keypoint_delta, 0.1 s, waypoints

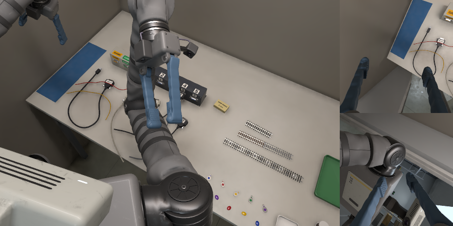R -3 434 248, 12 36 -92, 64 -74 -21, 46. L -417 606 686, -32 93 19, 90 36 -23, 124. Camera 977, 2 86 51, 100 -2 0

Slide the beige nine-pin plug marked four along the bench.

R466512503478509509478513496 L499500500503499500502501500
